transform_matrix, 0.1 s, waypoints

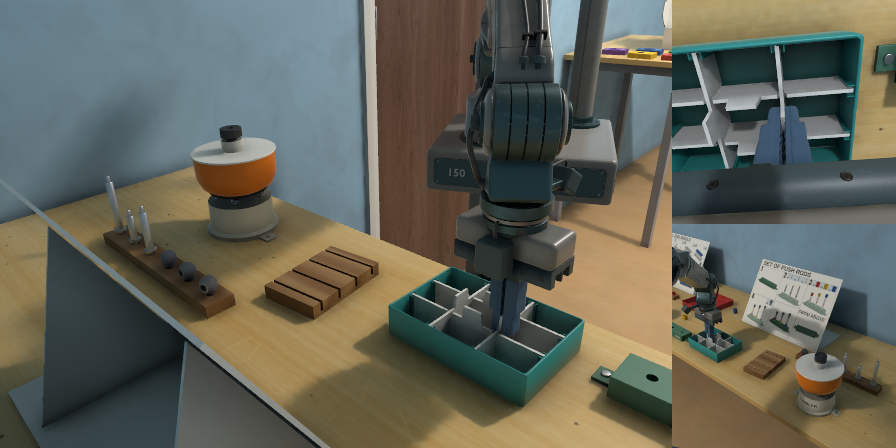R 694 85 44, 0 1 -100, 42 91 1, 2. Camera 1222 116 410, -83 -36 -43, -37 93 -5
matrix: -0.907 0.422 0.002 0.694 0.422 0.907 0.005 0.085 0.001 0.005 -1.000 0.044; gripper: 0.002

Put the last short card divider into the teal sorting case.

matrix: -0.908 0.420 -0.004 0.694 0.420 0.908 0.006 0.085 0.006 0.004 -1.000 0.041; gripper: 0.000
